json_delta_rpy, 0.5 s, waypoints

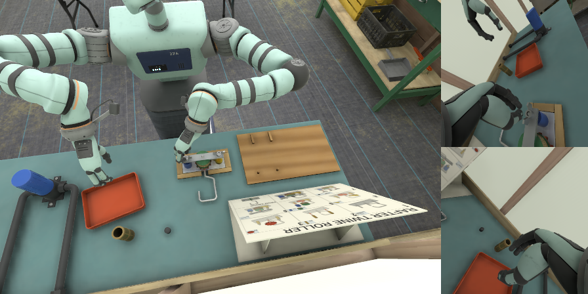R 578 -162 1030, -1 0 -100, 100 0 -1, 39, tips 13 11 104, 20 62 106, 5 63 105. L 505 35 925, 0 0 -100, -73 69 0, 5, tips 14 -37 101, 20 -50 104, 5 -59 104. Base. Camera 821 86 1545, -46 9 -88, 16 99 2

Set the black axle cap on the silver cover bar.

{"right": {"position": {"x": 91.4, "y": 68.7, "z": -47.7}, "rotation": {"roll": 0.1, "pitch": -0.6, "yaw": 0.0}, "grip": 0.19, "thumb": {"thumb_x": 1.0, "thumb_y": 18.8, "thumb_z": -3.3}, "index": {"index_x": 0.0, "index_y": -9.4, "index_z": -1.9}, "middle": {"middle_x": 0.0, "middle_y": -10.1, "middle_z": -2.9}}, "left": {"position": {"x": -18.0, "y": 92.6, "z": 52.7}, "rotation": {"roll": -0.3, "pitch": 0.0, "yaw": 14.1}, "grip": 0.32, "thumb": {"thumb_x": -0.9, "thumb_y": 16.9, "thumb_z": 4.5}, "index": {"index_x": 0.9, "index_y": -9.6, "index_z": 1.3}, "middle": {"middle_x": 0.0, "middle_y": 0.5, "middle_z": 1.8}}, "base": {"forward": 0.1, "left": 0.0, "turn_left": 0.0}}
